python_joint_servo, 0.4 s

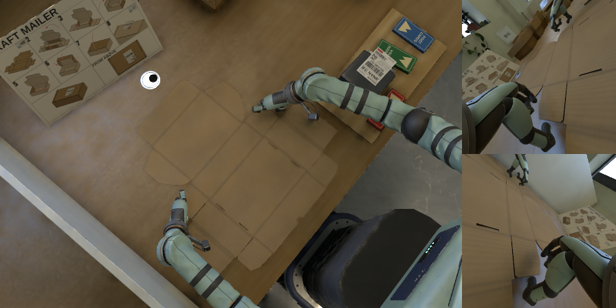R joints 41 23 -21 62 75 -59 -23, 606 -155 13, 9 10 -99, 69 71 14, 28, tips 13 11 91, 13 68 91, 6 36 62. L joints 39 22 -4 59 76 -69 -34, 607 226 14, 10 -10 -99, -69 71 -14, 28, tips 13 -11 90, 13 -68 91, 5 -36 63. Torso joints 256. Base. Camera 413 255 1422, 13 -17 -98, -77 -64 0
right.servo_j([0.717, 0.405, -0.362, 1.080, 1.305, -1.024, -0.400])
right.gripper.move(0.028)
right.move_thumb(0.013, 0.011, 0.091)
right.move_index(0.013, 0.068, 0.091)
right.move_middle(0.006, 0.036, 0.062)
left.servo_j([0.673, 0.380, -0.063, 1.029, 1.331, -1.209, -0.588])
left.gripper.move(0.028)
left.move_thumb(0.013, -0.011, 0.090)
left.move_index(0.013, -0.068, 0.091)
left.move_middle(0.005, -0.036, 0.063)
torso.move(0.256)
base.move(0.000, 0.000, 0.000)

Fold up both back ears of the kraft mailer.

right.servo_j([0.724, 0.374, -0.367, 1.016, 1.298, -0.979, -0.455])
right.gripper.move(0.029)
right.move_index(0.013, 0.067, 0.091)
left.servo_j([0.685, 0.354, -0.068, 0.963, 1.317, -1.158, -0.645])
left.gripper.move(0.029)
left.move_index(0.013, -0.067, 0.092)
